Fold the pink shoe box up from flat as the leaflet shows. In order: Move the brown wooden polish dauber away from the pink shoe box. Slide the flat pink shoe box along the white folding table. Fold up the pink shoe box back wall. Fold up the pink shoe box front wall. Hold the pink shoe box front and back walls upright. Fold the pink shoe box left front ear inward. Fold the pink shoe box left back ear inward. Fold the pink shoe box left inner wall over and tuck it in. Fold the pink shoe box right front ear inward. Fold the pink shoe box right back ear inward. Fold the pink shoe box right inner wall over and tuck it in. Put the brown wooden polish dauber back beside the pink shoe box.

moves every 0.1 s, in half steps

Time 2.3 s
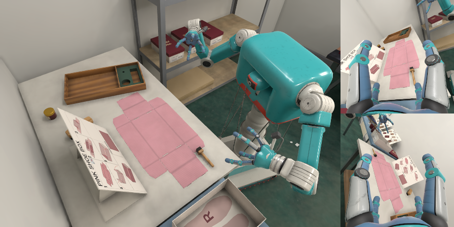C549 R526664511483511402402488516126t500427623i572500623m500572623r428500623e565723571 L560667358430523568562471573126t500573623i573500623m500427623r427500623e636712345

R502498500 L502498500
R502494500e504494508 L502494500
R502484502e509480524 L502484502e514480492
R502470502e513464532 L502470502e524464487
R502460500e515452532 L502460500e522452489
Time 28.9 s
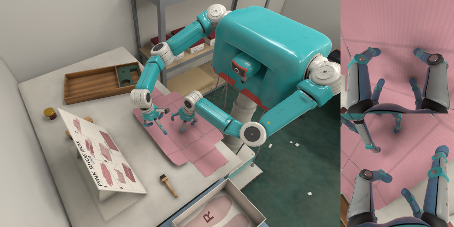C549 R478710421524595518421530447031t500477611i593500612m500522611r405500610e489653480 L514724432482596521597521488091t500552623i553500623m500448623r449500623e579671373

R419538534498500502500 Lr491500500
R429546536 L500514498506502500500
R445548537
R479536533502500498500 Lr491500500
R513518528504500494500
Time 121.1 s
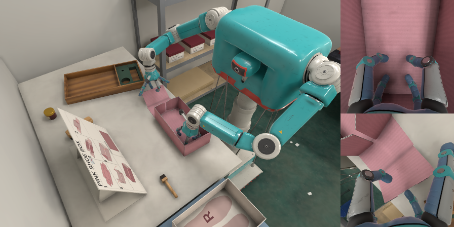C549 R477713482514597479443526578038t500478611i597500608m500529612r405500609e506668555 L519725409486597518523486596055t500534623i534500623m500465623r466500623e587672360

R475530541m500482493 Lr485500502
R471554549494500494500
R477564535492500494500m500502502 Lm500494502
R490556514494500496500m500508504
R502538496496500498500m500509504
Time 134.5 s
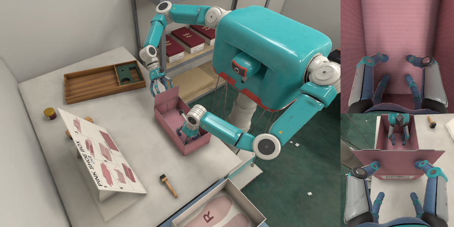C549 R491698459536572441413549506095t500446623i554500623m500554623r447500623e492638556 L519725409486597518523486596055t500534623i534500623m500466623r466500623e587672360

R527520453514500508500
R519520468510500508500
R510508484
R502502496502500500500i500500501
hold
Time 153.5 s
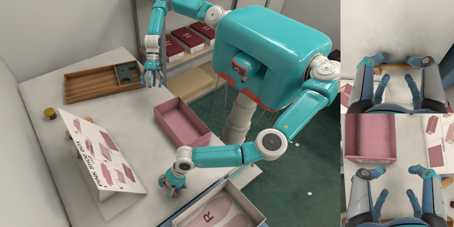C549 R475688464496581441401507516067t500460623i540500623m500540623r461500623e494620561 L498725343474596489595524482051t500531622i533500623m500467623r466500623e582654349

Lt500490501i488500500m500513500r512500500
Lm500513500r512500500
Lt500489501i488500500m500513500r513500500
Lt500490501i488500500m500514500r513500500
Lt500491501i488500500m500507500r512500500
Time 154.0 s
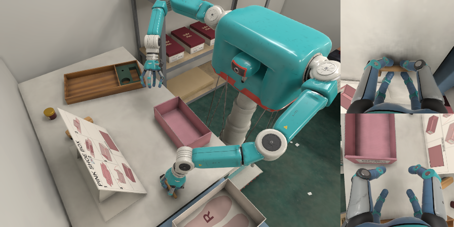C549 R475688464497581441401507516067t500460623i540500623m500540623r461500623e494620561 L498725343474596489595524482020t500515623i518500624m500482624r482500624e582654349

Lt500502501i494500500m500505499r502500499
Lt500498498i496500497m500508496r507500496
Lt500494496i491500494m500514493r513500493
Lt500490495i486500491m500518490r518500491
hold
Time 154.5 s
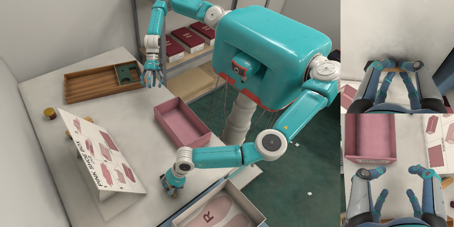C549 R475688464497581441401507516067t500460623i540500623m500540623r461500623e494620561 L497726343473596490595524482015t500514622i515500623m500485624r484500624e582654349

hold
L510466508i487500493
L522436515
L551444533e549480443
L579476554
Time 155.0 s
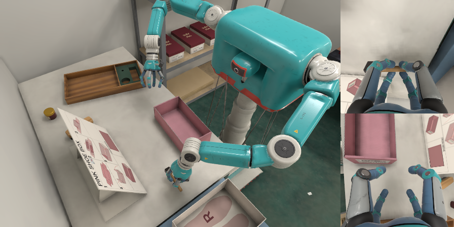C549 R475688464497581441401507516067t500460623i540500623m500540623r461500623e494620561 L505717348473596489595525482015t500514622i515500623m500485624r484500624e588651341

L593494562500500498500
L594496564
L592498564
L591498562
L591498562
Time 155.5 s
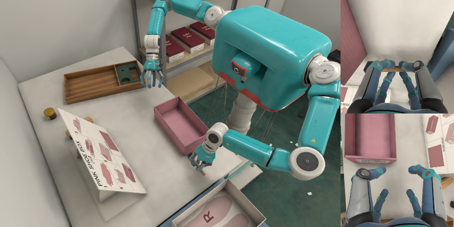C549 R475688464497581441401507516067t500460623i540500623m500540623r461500623e494620561 L530716366473596489595525482015t500514622i515500623m500485624r484500624e604655332

L587504560e538514491
L565528544
L539550527
L518544514
L506524504
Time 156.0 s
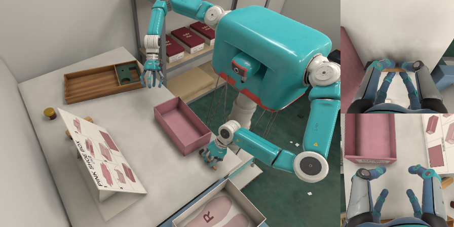C549 R475688464497581441401507516067t500460623i540500623m500540623r461500623e494620561 L543725374473596490595525482015t500514622i515500623m500485624r484500624e612661333

hold
L500500500
Li487501494m499516492r516501492
hold
Lt500493497i490501496m499513494r512501494
L500500500t500498499i497500498m500504498r504500498
Lt500501500i501500500m500499500r499500500
L500502500t500502500i502500500m500498500r498500500
L502496500t500504500i503500500m500497500r497500500
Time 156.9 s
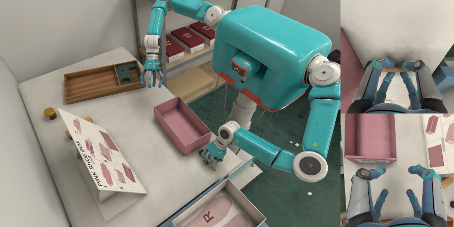C549 R475688464497581441401507516067t500460623i540500623m500540623r461500623e494620561 L543726374473596490595525482019t500515622i517500623m500482624r481500624e612661333

L502464500t500505500i504500499m500496499r496500499
L500426500500500502500t500514501i513500500m500487499r488500499
L494408498504498510500t500519500i519500500m500481499r482500499
L490406494508498518500t500515501i515500501m500485500r486500500
L488412492513500524500t500508500
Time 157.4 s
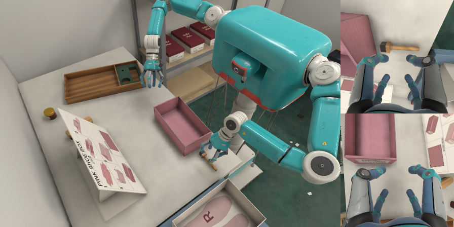C549 R475688464497581441401507516067t500460623i540500623m500540623r461500623e494620561 L541705373464593494593534484056t500535623i534500623m500465623r465500623e614654329

L484416490515500530500i503500500e537466475
L482422490515498534500e543472477
L482428490515498532500
L490456494508500520500
L498484500
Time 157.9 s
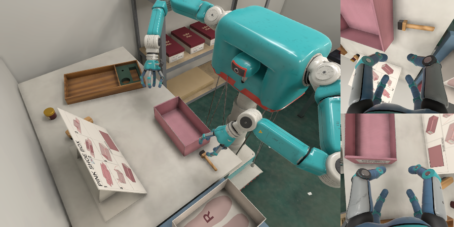C549 R475688464497581441401507516067t500460623i540500623m500540623r461500623e494620561 L537689371443582503582557490059t500536623i536500623m500464623r464500623e623648324

hold
hold
hold
hold
hold
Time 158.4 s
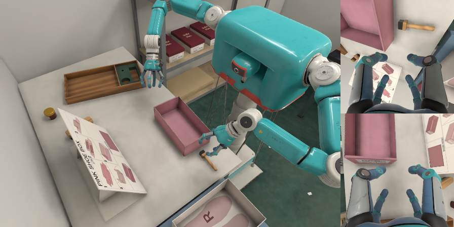C549 R475688464497581441401507516067t500460623i540500623m500540623r461500623e494620561 L536689372443582503582557490059t500536623i536500623m500464623r464500623e623648324

L500498500
hold
hold
hold
hold
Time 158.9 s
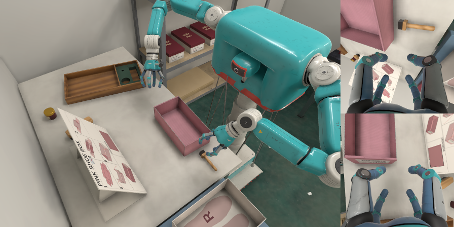C549 R475688464497581441401507516067t500460623i540500623m500540623r461500623e494620561 L536689371443582503582557490059t500536623i536500623m500464623r464500623e623648324

done
